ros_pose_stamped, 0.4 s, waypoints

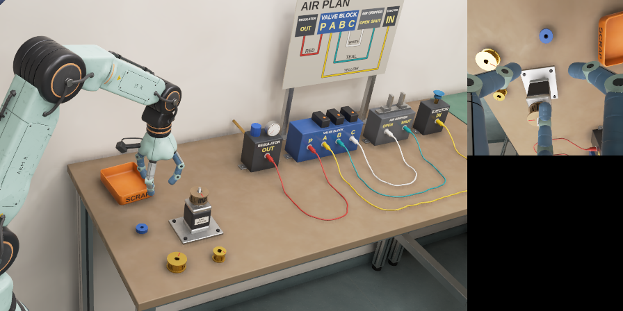R 428 171 1036, 1 1 -100, 64 77 1, 64, tips 0 -40 146, 35 20 146, -35 20 146. Base. Camera -137 -1049 2031, 45 70 -55, 87 -48 11
pose: {position: {x: 0.4279, y: 0.1705, z: 1.0360}, orientation: {x: 0.339, y: 0.941, z: 0.005, w: 0.001}}
gripper: {position: 0.0642}
thumb: {thumb_x: 0.0000, thumb_y: -0.0403, thumb_z: 0.1462}
index: {index_x: 0.0348, index_y: 0.0196, index_z: 0.1461}
middle: {middle_x: -0.0348, middle_y: 0.0199, middle_z: 0.1464}
base: {forward: 0.0000, left: 0.0000, turn_left: 0.000}

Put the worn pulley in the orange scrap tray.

pose: {position: {x: 0.5156, y: 0.1455, z: 1.0422}, orientation: {x: 0.515, y: 0.857, z: 0.005, w: 0.001}}
thumb: {thumb_x: 0.0000, thumb_y: -0.0404, thumb_z: 0.1461}
index: {index_x: 0.0349, index_y: 0.0196, index_z: 0.1461}
middle: {middle_x: -0.0349, middle_y: 0.0200, middle_z: 0.1464}
base: {forward: 0.0001, left: 0.0003, turn_left: 0.000}
